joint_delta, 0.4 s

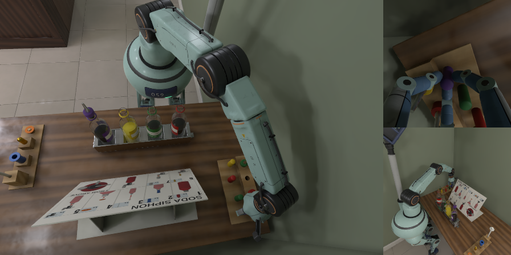R joints -24 59 57 -5 52 167, 597 283 48, 7 3 -100, -77 -64 -7, 17, tips 0 -17 147, 15 8 147, -13 8 148. Torso joints 263. Base. Camera 613 -6 811, -43 15 -89, 12 99 10

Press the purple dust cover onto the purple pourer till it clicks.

R500474525499492498483t500513493i483490490m517490489 B500500500
